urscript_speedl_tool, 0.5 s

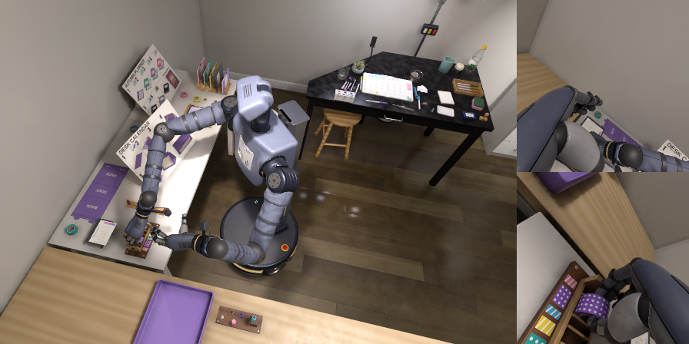R -494 1420 619, -32 95 1, -20 -6 -98, 27, tips 15 25 125, 21 67 126, 4 68 126, -12 61 122, -28 63 109. L -276 1080 530, -48 31 82, 87 4 50, 96, tips 15 12 123, 21 -106 124, 4 -106 125, -13 -107 122, -28 -104 102. Base. Camera 2264, 4 81 58, 100 -4 0

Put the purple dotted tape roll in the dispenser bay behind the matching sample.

speedl(in_tool([0.000, 0.000, 0.000, 0.00, 0.00, 0.00]), a=5) # right
rq_move(177) # right
set_thumb([0.000, -0.012, 0.002]) # right
set_index([0.000, 0.010, 0.002]) # right
set_middle([0.000, 0.006, 0.001]) # right
set_ring([0.000, 0.004, 0.000]) # right
set_little([0.000, 0.004, 0.000]) # right
speedl(in_tool([0.000, 0.000, 0.000, 0.00, 0.00, 0.00]), a=5) # left
rq_move(0) # left
set_thumb([0.000, 0.000, 0.000]) # left
set_index([0.000, 0.000, 0.000]) # left
set_middle([0.000, 0.000, 0.000]) # left
set_ring([0.000, 0.000, 0.000]) # left
set_little([0.000, 0.000, 0.000]) # left
set_base([0.000, 0.000, 0.000])
